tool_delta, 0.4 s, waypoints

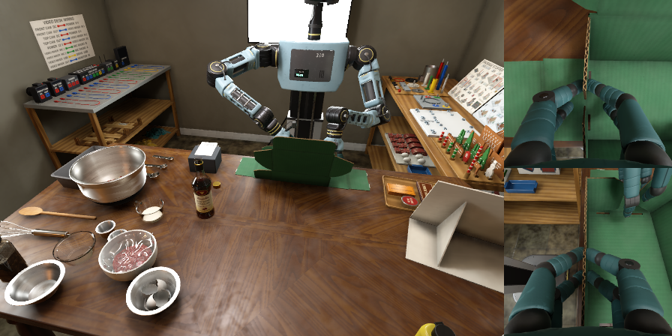R 195 637 1052, 68 72 -15, -20 -2 -98, 0, tips 19 -9 131, 19 3 128, -19 3 130, -19 -9 131. L 315 644 931, -7 94 -33, -98 0 21, 0, tips 19 3 130, 19 -9 130, -19 -30 132, -19 30 132. Base. Camera 1581, -1 56 83, 100 1 0

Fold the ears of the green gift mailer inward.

R491503508500498500500t500528483i500470477m500465472r500538472 L482511516500498500500t500477486i500537472m500500500r500500500 B500500500
